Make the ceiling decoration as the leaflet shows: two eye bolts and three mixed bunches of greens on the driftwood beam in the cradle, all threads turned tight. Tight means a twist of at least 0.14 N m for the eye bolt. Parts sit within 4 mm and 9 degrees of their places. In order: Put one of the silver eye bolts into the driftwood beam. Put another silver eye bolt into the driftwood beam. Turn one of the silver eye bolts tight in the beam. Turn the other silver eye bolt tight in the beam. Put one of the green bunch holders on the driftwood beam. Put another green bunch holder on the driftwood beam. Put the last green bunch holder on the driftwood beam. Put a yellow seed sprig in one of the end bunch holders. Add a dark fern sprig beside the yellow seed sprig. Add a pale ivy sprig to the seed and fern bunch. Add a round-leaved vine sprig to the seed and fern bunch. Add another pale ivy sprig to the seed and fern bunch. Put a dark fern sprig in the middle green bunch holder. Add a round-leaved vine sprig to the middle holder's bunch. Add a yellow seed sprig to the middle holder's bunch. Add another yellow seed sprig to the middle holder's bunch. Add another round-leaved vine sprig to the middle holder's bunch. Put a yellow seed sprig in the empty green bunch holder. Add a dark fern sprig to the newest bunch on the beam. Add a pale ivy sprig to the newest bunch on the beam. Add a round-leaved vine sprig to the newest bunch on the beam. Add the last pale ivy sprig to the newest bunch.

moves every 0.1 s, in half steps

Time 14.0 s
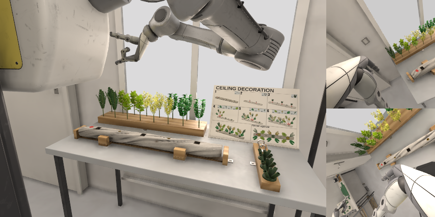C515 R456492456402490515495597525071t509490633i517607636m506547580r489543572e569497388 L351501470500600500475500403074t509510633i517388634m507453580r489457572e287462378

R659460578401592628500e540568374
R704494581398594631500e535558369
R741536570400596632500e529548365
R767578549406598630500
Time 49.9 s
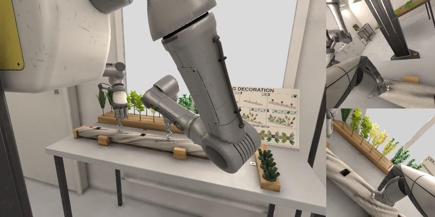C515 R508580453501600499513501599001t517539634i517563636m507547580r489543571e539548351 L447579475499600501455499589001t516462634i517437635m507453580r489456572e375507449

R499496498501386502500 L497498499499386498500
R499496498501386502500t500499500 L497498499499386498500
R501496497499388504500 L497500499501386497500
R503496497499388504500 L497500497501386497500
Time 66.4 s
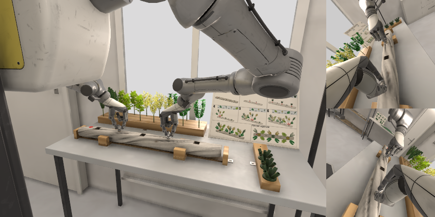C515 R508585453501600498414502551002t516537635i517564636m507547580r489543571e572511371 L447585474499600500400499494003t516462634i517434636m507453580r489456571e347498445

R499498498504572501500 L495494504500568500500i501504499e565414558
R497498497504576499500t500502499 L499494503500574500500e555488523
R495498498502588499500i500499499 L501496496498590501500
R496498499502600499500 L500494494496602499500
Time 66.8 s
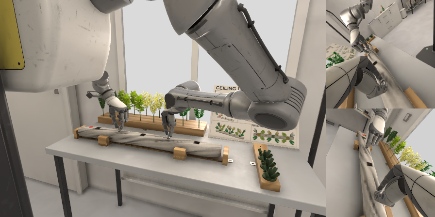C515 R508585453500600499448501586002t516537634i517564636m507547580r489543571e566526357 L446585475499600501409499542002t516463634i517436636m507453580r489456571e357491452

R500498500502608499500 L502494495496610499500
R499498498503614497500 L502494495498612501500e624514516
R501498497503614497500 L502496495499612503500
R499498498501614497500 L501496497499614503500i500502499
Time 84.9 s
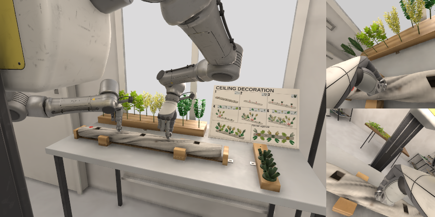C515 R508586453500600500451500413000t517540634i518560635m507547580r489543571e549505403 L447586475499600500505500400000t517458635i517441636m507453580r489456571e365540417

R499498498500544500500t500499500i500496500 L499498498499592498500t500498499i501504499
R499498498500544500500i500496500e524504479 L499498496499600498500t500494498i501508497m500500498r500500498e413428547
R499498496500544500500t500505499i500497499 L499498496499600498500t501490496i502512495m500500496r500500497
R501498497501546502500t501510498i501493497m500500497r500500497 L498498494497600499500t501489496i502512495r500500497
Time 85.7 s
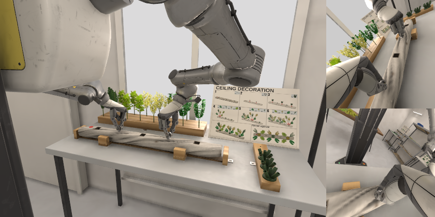C515 R508586453500600499411500455000t517541634i518559636m507547576r489543567e560507392 L447585475500600500411500454000t517458634i517441636m507453574r489456566e343511436

R501498497502526499500t501511496m500500497r500500497 L497498499498528501500t501488496i502514495m500500497r500499497
R501500497500518500500t501511496m500500497r500501497 L497498499500522500500
R499498498500500500500 L499498498500500500500t501489496i503516494m500500497r500499497
Rt501512496m500500497r500501497 Lt501489497i503517494m500500497r500499497
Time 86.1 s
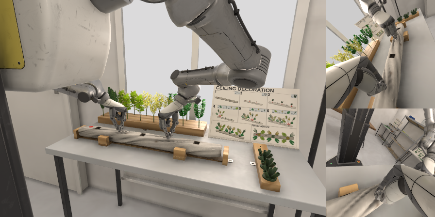C515 R508586453500600500406500465000t517541634i519558636m507547572r489544563e562507389 L447585475500600500407500463000t517458634i517438637m507453571r489455563e344507439

Lt501489496i503516494
Rt501511496i501489495m500500497r500501498 Lt501489496i503516494m500499498r500499498
Lt501489496i503516494r500499499
Rt501511496m500501498r500502499 Lt501489496i503516494m500499499
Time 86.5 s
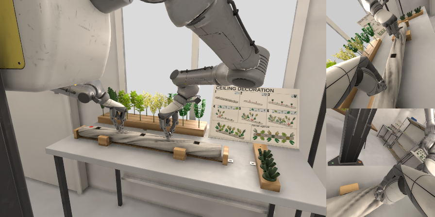C515 R508586453500600500407500464000t517541634i519558636m507547569r489545561e561507390 L447585475500600500408500461000t517458634i517439637m507452568r489454560e344508439

R499496496500510500500 L499498496500516500500t501489496i503516494
R499496496500522500500 L499498496500532500500t501489496i503516494
R501496497502522499500 L499498496500530500500t501489497i503516494
Lt501488497i503517494
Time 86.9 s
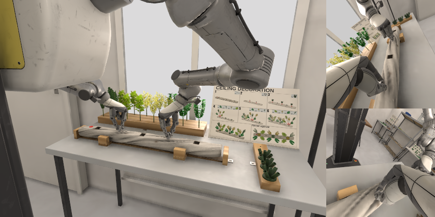C515 R508586453500600500403500474000t517541634i519559636m507548568r489547560e563508387 L447585474500600499403500474000t517460635i517437637m507451568r489453560e345502443

L496500499503508501500t501487496i503518494
R499498498500502500500 L496500499t501487496i503518494
Lt501487496i503518494
Lt501487496i503518494
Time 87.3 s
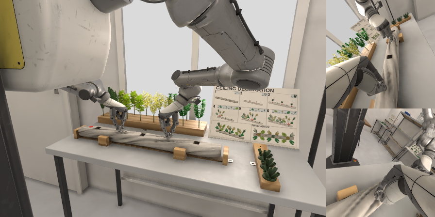C515 R508586453500600500403500475000t517541634i519559636m507548568r489547560e563508387 L447585474500600500403500475000t517460635i517437637m507451568r489453560e345501443

R501498497500508500500 Lt501487496i503518494
R501498497500518500500 Lt501487495i503518493
R499498498499518498500 Lt501487495
Lt501487495
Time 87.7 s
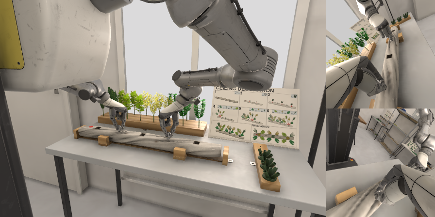C515 R507586453500600499401500483000t517540634i519558635m507548568r489547560e564508385 L447585474499600500403499475000t517458634i516435637m507451568r489453560e345501443

Lt500489496
Lt501488496i503519494
hold
R501498497502510499500
R501498497502518499500
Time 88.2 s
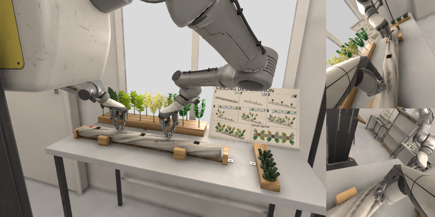C515 R508586453501600499401500485000t517540634i520558636m507548568r489547560e565509385 L447585474499600500403499475000t517458634i516435637m507451568r489453560e345501443

R501498497502518499500
Rt501513496m500501500
hold
hold
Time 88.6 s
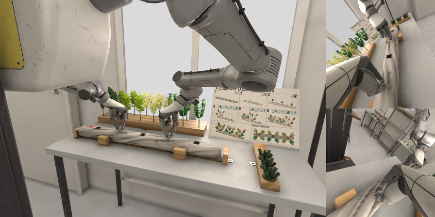C515 R508586453501600500400501491000t517539635i520559636m507549568r489547560e566509383 L447585474499600500403499475000t517458634i516435637m507451568r489453560e345501443

L499498498500500500500
hold
hold
hold
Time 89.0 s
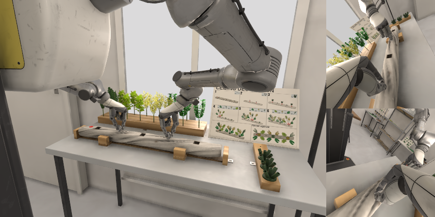C515 R508586453501600500400501491000t517539635i520559636m507549568r489547560e566509383 L447586474499600500403499474000t517457634i516435637m507451568r489453560e345502443

L499498498500500500500
hold
hold
hold
R499498498500480500500t502514496 L499498498499484498500t501489497
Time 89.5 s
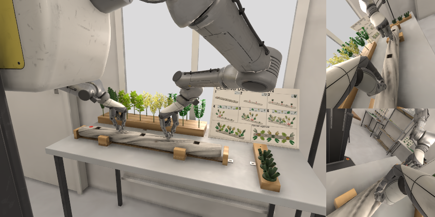C515 R508586453501600500400501491000t517539635i520559636m507549568r489547560e566509383 L447586474499600500404499473000t517457634i516435637m507451568r489453560e345502443

R499498498500458500500t501510497i499492497m500499502r500499502 L500498500499462498500t501493498i503516495m500501502r500501502
R499498498500446500500t500501499i499501499m500498507r500499505 L499498498500448500500t499502499i501505497m500502504r500502506
R499496496500444500500t499493500i498510500m500500508r500496508 L499496496500444500500t498511500i500496498m500501510r500501508
R499496496502444499500t499490500i498512500m500499508r500497508 L499496496502442499500t498512500i499492499m500501506r500500507
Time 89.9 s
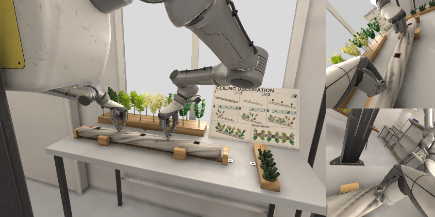C515 R508586453500600500410500456000t517539634i518560635m507547574r489545565e560508391 L447586475500600499418499443000t517460633i517438635m507453573r489455565e344516433

R499494498502448499500t499490501m500500502r500499506 L499494498502446499500t498511501i499491500r500501506
R499484498500468500500t499496500i499504500m499500502 L501484497501466502500t499504500i499496500m500500502
R500468500499492498500m499500502 L498466501501486502500t500501500i500499500
R503442501499510498500 L487442505m499500502
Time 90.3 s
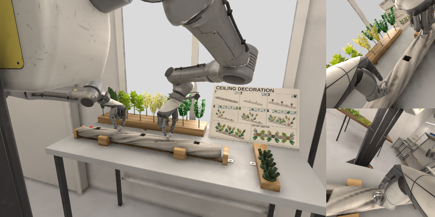C515 R508583453500600500423500436011t515531634i517570635m507547578r489543571e557505396 L446582475500600499435499424011t515469634i516430635m507453578r489456571e346523428

R505418502500524500500m500500502e535460492 L470426511m499500502e468450524
R513404506500538500500 L451420517503500503500m500500502
R520404510500550500500m500500501 L434426523504500505500
R533408516498554501500 L423430529505500507500
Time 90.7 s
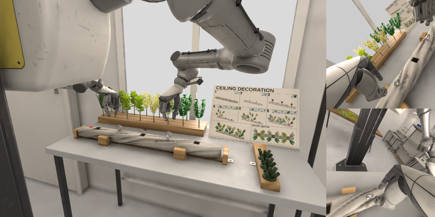C515 R509567454501600501412501453011t515531634i517570635m507547580r489544571e567496391 L439569478499600501435500424011t515469634i517430635m507454579r489456571e336512432

R545414518499556503500 L419434530505500507500
R562424519501556502500 L418436531507500508500
R575436514501556502500 L416436532507500508500e446424498
R587452506500556500500 L414434532507500508500
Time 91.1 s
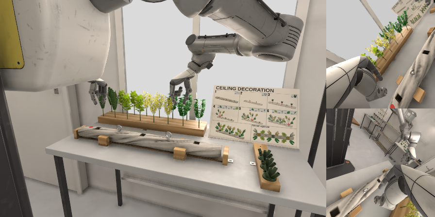C515 R520550459501600500400501491011t515531634i517570635m507547580r489544571e577488382 L421555485494600506435500424011t515469634i517430635m507453580r489456571e323497431

R593468499500556500500e541466441 L414434532505500509500
R596484490500556500500e539468436 L413436530506500511500
R598496483500556500500 L413438530508500510500
R597508475502554499500 L411438531507500508500
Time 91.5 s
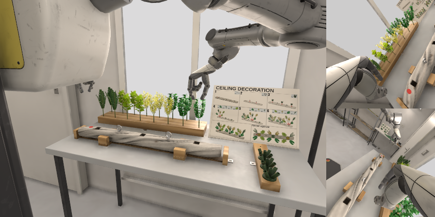C515 R542544458500600499407501537011t515531634i517570635m507547580r489544571e586481367 L401540493486598511435500424011t515469634i517430635m507453580r489456571e312481427

R595518469502554499500 L413438530507498508500
R591526464502556499500 L416442527507498508500
R588532461500556500500 L421448523505500509500
R585536458500556500500 L441460519
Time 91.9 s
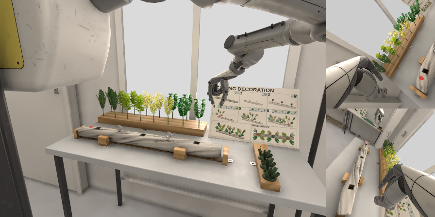C515 R562549451500600499429500571011t515531634i517570635m507547580r489544571e591478351 L383528499481597516435500424011t515469634i517430635m507453580r489456571e305467420

R584540456502554499500 L463474511501500504500
R581544453501556497500 L484488503
R576548452499556498500
R573552449500556500500
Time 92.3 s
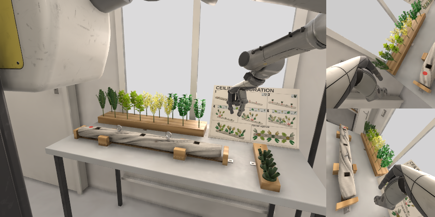C515 R579558442500600499463501593011t515531634i517570635m507547580r489544571e592476337 L378525501479597516435499424011t515469634i517430635m507453580r489456571e303464418

R571554450502556499500
R569556448501554497500
R563558450501554497500
R557564452501554497500
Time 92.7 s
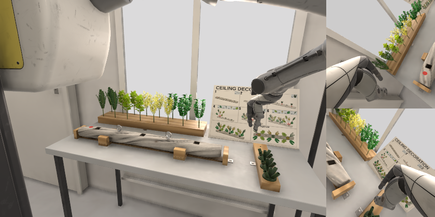C515 R594570432499600500502500600011t515531634i517570635m507547580r489544571e591483326 L378525501479597516435499424011t515469634i517430635m507453580r489456571e303464418

R552568454499550498500
R541570465499540498500
R527570476501528497500
R512564487501516497500
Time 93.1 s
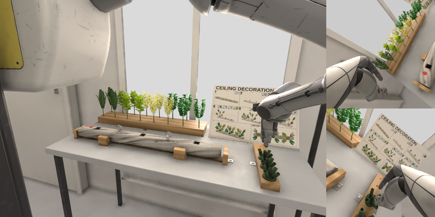C515 R603584424499600500531500595011t515531634i517570635m507547580r489544571e586498320 L378525501479597516435499424011t515469634i517430635m507453580r489456571e303464418

R502556495
R499540498499502498500
R497526499
R497510499
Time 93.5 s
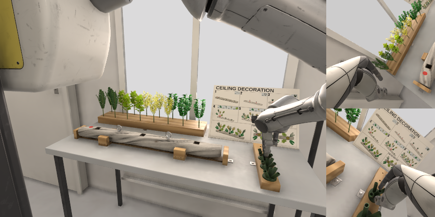C515 R604593424500600500534500594011t515531634i517570635m507547580r489544571e583506321 L378525501479597516435499424011t515469634i517430635m507453580r489456571e303464418

hold
hold
Rt501503500i500498500
Rt501504500i500496500
Rt501504500
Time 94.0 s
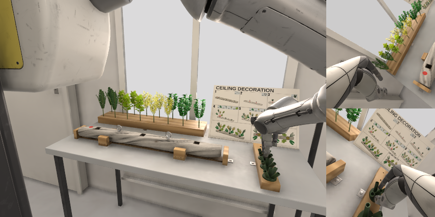C515 R604594424500600500534500594008t516534634i517569635m507547580r489544571e582506321 L378525501479597516435499424011t515469634i517430635m507453580r489456571e303464418

Rt501504500i500496500
Ri500496500
Rt500503500i500496500
Rt500503500i500495500
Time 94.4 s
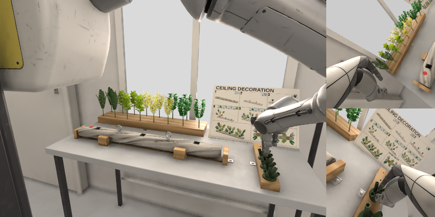C515 R604594424500600500534500594002t516537634i517564636m507547580r489544571e582506321 L378525501479597516435499424011t515469634i517430635m507453580r489456571e303464418

Rt501504500i500499500
Rt500503499i501497499
Rt500507497i501492497m500500497r500500498
Rt501510497i502488496r500500497
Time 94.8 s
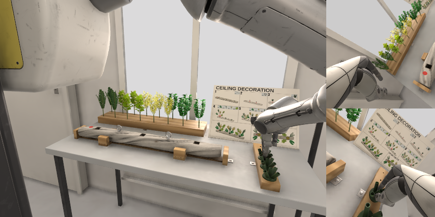C515 R604594424500600500534500594001t517538634i517563635m506547580r489544571e582506321 L378525501479597516435499424011t515469634i517430635m507453580r489456571e303464418

Rt501510497m500500496r500500497
R499492498t501511497m500500497r500500497
R499482498t501511497m500500497r500500497
R497462499t501511497m500500497r500500497
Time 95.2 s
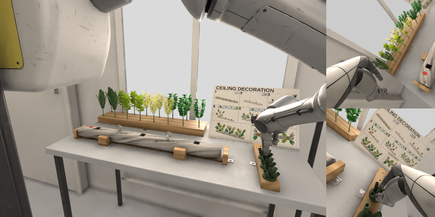C515 R604592424500600500534500594000t517539634i517562635m507548575r489544567e583505320 L378525501479597516435499424011t515469634i517430635m507453580r489456571e303464418

R494438502t501511497m500500497r500500497
R490416508t501507498i501493498m500500497r500501497
R485402518t501506498i501495498m500500497r500501497e525436506
R474400528t501507498i501493498m500500497e525436517
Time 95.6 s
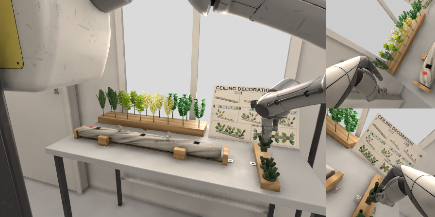C515 R602577426500600500534500594000t517538634i517562635m507548572r489544563e587495319 L378525501479597516435499424011t515469634i517430635m507453580r489456571e303464418

R465402538t501508497i501492497m500500497r500501498e519450525
R456410545t501509497i501490497m500501497
R450414551t501510496i502489496r500501499
R445420553t501510497r500501499
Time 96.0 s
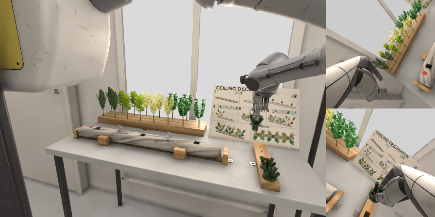C515 R594558435500600500534500594000t517539634i517562635m507549568r489545561e590487324 L378525501479597516436499424011t515469634i517430635m507453580r489456571e303464418

R439426555t501510497
R433432557t501511497i501490497
R428436561
R424440561
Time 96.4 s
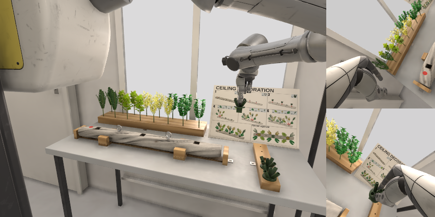C515 R580543448500600500534500594000t517539634i517562635m507549568r489546560e590488336 L378525501479596516436499424011t515469634i517430635m507453580r489456571e303464418

R421446559
R417452559
R414456558
R414460556e475514591
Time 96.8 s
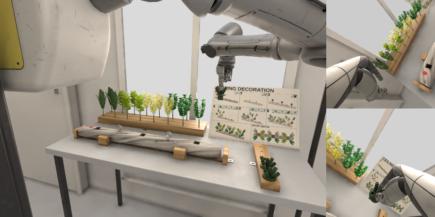C515 R565534459500600500534500594000t517539634i517562636m507549568r489546560e587492353 L378525501479596516436499424011t515469634i517430635m507453580r489456571e303464418

R410466553
R408470551
R403474549
R402480547
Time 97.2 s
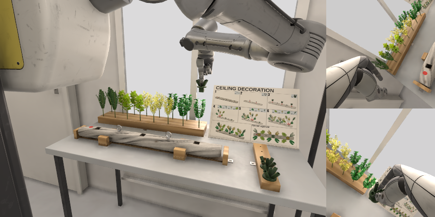C515 R544527472500600500534500594000t517539634i517562636m507549568r489546560e579495372 L378525501479597516436499424011t515469634i517430635m507453580r489456571e303464418

R401486545
R398490542e443510586
R397494538e439508581
R397498534t501508497i502490496e433510576
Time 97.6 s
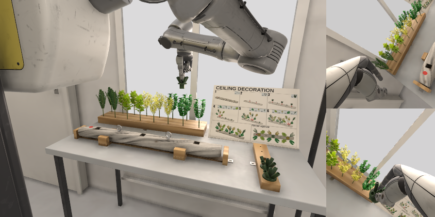C515 R522525482500600500534500594000t517539634i517562636m507549568r489546560e568498390 L378525501479597516436499424011t515469634i517430635m507453580r489456571e303464418

R397502532t501510497i502489496e430512571
R395508528t501509498i502491497e428512566
R397512526t501511497i501490497
R397518521t501507498i501494498
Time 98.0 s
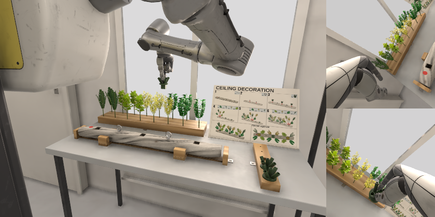C515 R500527488500600499534500594000t517539634i518562635m507549568r489546560e552500403 L378525501479597516436499424011t515469634i517430635m507453580r489456571e303464418

R396522517t501508497i501492497
R395524514t501504498i501495498m500500501r500500501
R393528510m500499502r500500502e418510539
R396534507t501504499i500496499m500499503r500499503e421508534
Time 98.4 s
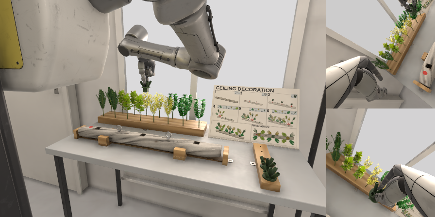C515 R477533492500600499534501594001t517538634i518562635m507548569r489546561e535504412 L378525501479597516436499424011t515469634i517430635m507453580r489456571e303464418

R398536504t501505499i500495499
R400540499t501506499i500494498
R401542496t501507498i501492497m500500499r500500499
R402548492t501508498i501491497r500501498
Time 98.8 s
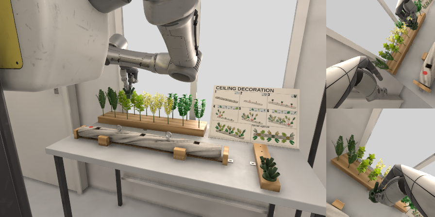C515 R455542493501600499534500594001t517538634i517562635m507548571r489545563e518507417 L378525501479597516436499424011t515469634i517430635m507453580r489456571e303464418

R403552489t501510497m500501498e416514508
R404556487t502511497i502490497m500501498e418514503
R407558484r500500499e416516497
R413562482e420514494
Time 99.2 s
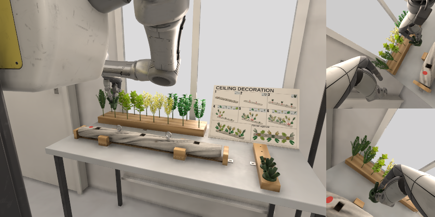C515 R435554491501600499534500594000t517539634i518562635m507549568r489546561e501511417 L378525501479597516436499424011t515469634i517430635m507453580r489456571e303464418

R418564478t501510497i501489496e430496501
R429568478e443478512
R440570481e448470514
R459560485e455472511
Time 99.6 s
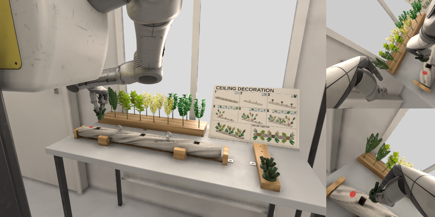C515 R419569487501600500534500594000t517539634i517562635m507549568r489546561e488508419 L378525501479597516436499424011t515469634i517430635m507453580r489456571e303464418

R477542489e469476509
R494524494e483484506
hold
R503500497t501508497i501491497
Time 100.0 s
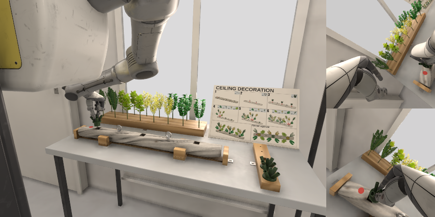C515 R415575486500600500534500594000t517539634i517562635m507549568r489546561e484505420 L378525501479597516435499424011t515469634i517430635m507453580r489456571e303464418

Rt501505498i501495498
Rt501504499i501496499m500499502r500500501
Rr500499502
Rm500499503r500499503
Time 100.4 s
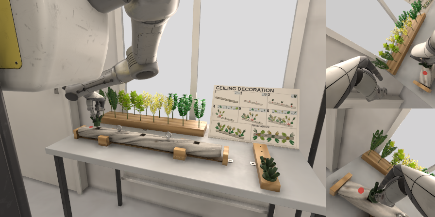C515 R415576486500600500534500594001t517538634i518563636m507548570r489546561e484505420 L378525501479597516435499424011t515469634i517430635m507453580r489456571e303464418

R505496496
hold
hold
hold
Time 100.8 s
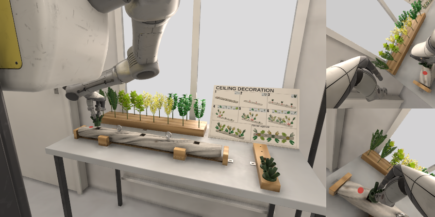C515 R416575486500600500534500594000t517538634i518563636m507548571r489545564e485505420 L378525501479597516435499424011t515469634i517430635m507453580r489456571e303464418

hold
R498504494504498499500e492498501
R498512494510498499500e492498501
R501514496e492496501
